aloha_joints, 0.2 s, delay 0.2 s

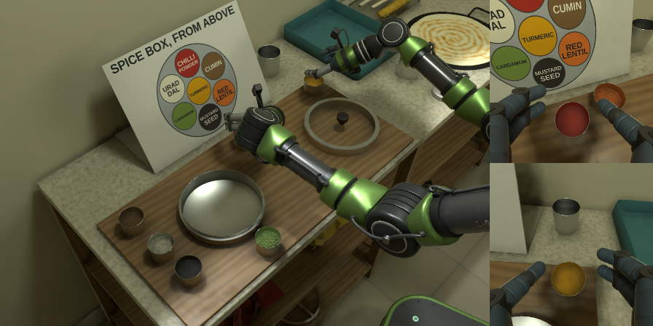R joints 20 8 97 45 -70 57, 673 -351 116, 76 -23 -61, -20 -97 12, 62, tips 0 -40 145, 12 39 146, -12 39 146. L joints -14 31 63 54 -74 36, 749 -65 117, 68 -43 -59, -61 -78 -13, 62, tips 0 40 145, 12 -39 146, -12 -39 146. Torso joints 669. Camera 304 726 990, 32 -57 -76, -87 -48 -1
[-0.236, 0.548, 1.101, 0.947, -1.283, 0.622, 0.49, 0.000, 0.040, 0.145, 0.012, -0.039, 0.146, -0.012, -0.039, 0.146, 0.344, 0.148, 1.700, 0.778, -1.215, 0.997, 0.49, 0.000, -0.040, 0.145, 0.012, 0.039, 0.146, -0.012, 0.039, 0.146, 0.669]

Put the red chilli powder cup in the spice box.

[-0.237, 0.546, 1.125, 0.941, -1.295, 0.641, 0.49, 0.000, 0.040, 0.145, 0.012, -0.039, 0.146, -0.012, -0.039, 0.146, 0.343, 0.149, 1.720, 0.773, -1.229, 1.012, 0.50, 0.000, -0.041, 0.145, 0.012, 0.039, 0.146, -0.012, 0.039, 0.146, 0.648]
